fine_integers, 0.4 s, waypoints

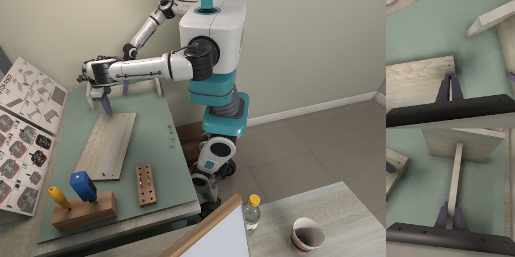R 596 -104 799, 30 17 -94, 50 -87 0, 16. L 571 112 816, 0 0 -100, 25 -97 0, 6. Base. Camera -105 863 1534, 20 -69 -69, -97 -25 -4
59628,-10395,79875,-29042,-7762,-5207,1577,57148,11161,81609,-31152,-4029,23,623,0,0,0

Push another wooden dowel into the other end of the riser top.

59617,-10383,79794,-29003,-7733,-5156,0,57263,11242,81438,-31137,-4035,5,17,-15,-3,2
